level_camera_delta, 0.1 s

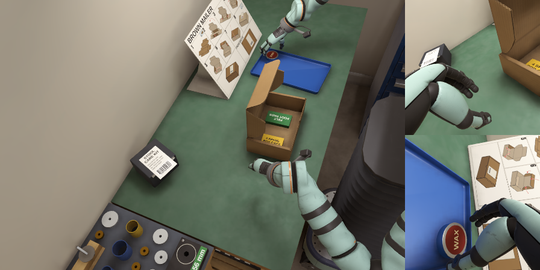R 172 951 1103, -8 97 23, -94 0 -34, 67, tips 13 -2 105, 18 77 106, 3 78 105. L 77 874 483, 18 94 30, 87 0 -50, 36, tips 12 -15 105, 18 -63 105, 3 -63 105. Base. Camera 996, -11 81 58, 99 13 0

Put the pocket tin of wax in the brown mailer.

R500505500500500500495t500504500i500498500m500497500 L500500500500500500499t500500500i500500500m500500500 B500500500
